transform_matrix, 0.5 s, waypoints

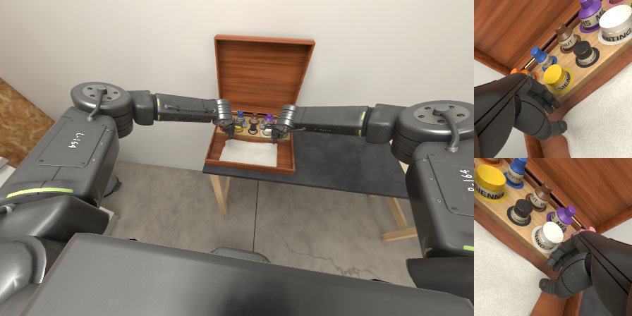R 607 -85 901, -11 0 -99, 99 0 -11, 19, tips 13 24 104, 18 55 105, 3 56 105, -11 56 102, -23 57 92. L 608 106 900, -10 0 -99, -99 0 10, 20, tips 13 -23 105, 18 -56 106, 3 -56 105, -11 -55 103, -24 -57 92. Base. Head 8 55. Camera 127 10 1425, 56 8 -82, 14 -99 0
right matrix: -0.002 0.994 -0.107 0.607 1.000 0.002 0.001 -0.085 0.001 -0.107 -0.994 0.901; gripper: 0.019; thumb: 0.013 0.024 0.104; index: 0.018 0.055 0.105; middle: 0.003 0.056 0.105; ring: -0.011 0.056 0.102; little: -0.023 0.057 0.092
left matrix: 0.000 -0.995 -0.104 0.608 -1.000 0.000 0.002 0.106 -0.002 0.104 -0.995 0.900; gripper: 0.020; thumb: 0.013 -0.023 0.105; index: 0.018 -0.056 0.106; middle: 0.003 -0.056 0.105; ring: -0.011 -0.055 0.103; little: -0.024 -0.057 0.092
base: 0.000 0.000 0.000
head: 0.141 0.961

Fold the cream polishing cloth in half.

right matrix: -0.001 1.000 -0.004 0.603 1.000 0.001 0.006 -0.086 0.006 -0.004 -1.000 0.942; thumb: 0.013 0.023 0.104
left matrix: 0.000 -1.000 -0.001 0.603 -1.000 0.000 0.001 0.106 -0.001 0.001 -1.000 0.941; thumb: 0.013 -0.024 0.104; index: 0.017 -0.055 0.105; middle: 0.003 -0.057 0.105; ring: -0.011 -0.056 0.103
base: 0.000 0.001 0.000
